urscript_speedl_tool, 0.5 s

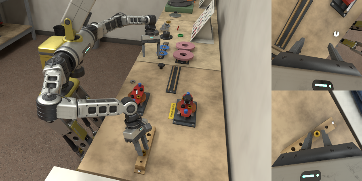R 37 785 727, 28 94 -20, -58 0 -81, 32. L 102 688 1425, 5 94 -34, -99 0 -15, 80. Base. Camera 1639, 1 56 83, 100 -1 0

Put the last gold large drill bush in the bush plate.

speedl(in_tool([-0.005, 0.001, 0.013, 0.01, 0.00, -0.02]), a=5) # right
rq_move(226) # right
speedl(in_tool([0.000, 0.000, 0.000, 0.00, 0.00, 0.00]), a=5) # left
rq_move(68) # left
set_base([0.000, 0.000, 0.000])
